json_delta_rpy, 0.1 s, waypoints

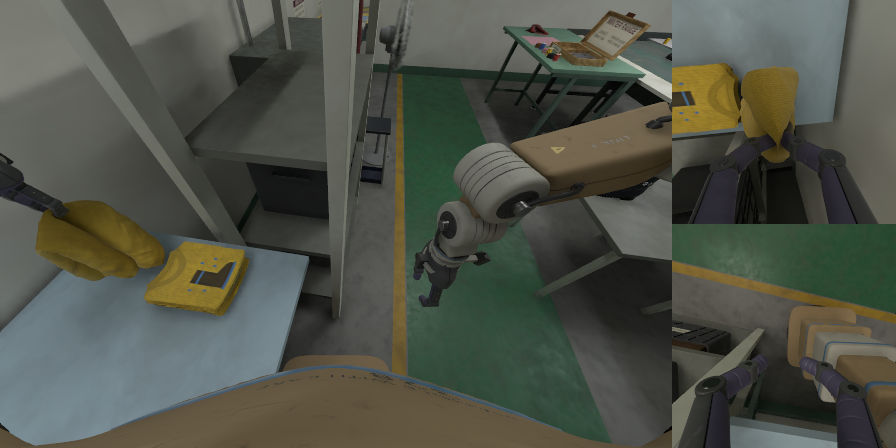R 293 -190 131, 0 0 -100, -100 -1 0, 36, tips 0 -26 146, 0 26 147. L 397 589 272, 13 12 -99, 17 98 14, 0, tips 0 2 145, 0 -14 144. Base. Head 0 52. Camera 93 2 619, 61 0 -79, 0 -100 0

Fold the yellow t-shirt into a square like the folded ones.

{"right": {"position": {"x": 0.4, "y": -0.2, "z": 0.1}, "rotation": {"roll": 0.6, "pitch": -0.1, "yaw": 0.0}, "grip": 0.29, "thumb": {"thumb_x": 0.0, "thumb_y": -0.2, "thumb_z": 0.0}, "index": {"index_x": 0.0, "index_y": 0.3, "index_z": 0.2}}, "left": {"position": {"x": -0.1, "y": -0.3, "z": 0.2}, "rotation": {"roll": 0.0, "pitch": 0.0, "yaw": -0.8}, "thumb": {"thumb_x": 0.0, "thumb_y": -22.6, "thumb_z": -14.8}, "index": {"index_x": 0.0, "index_y": 32.4, "index_z": -17.4}}, "base": {"forward": 0.6, "left": -0.2, "turn_left": 0.0}}
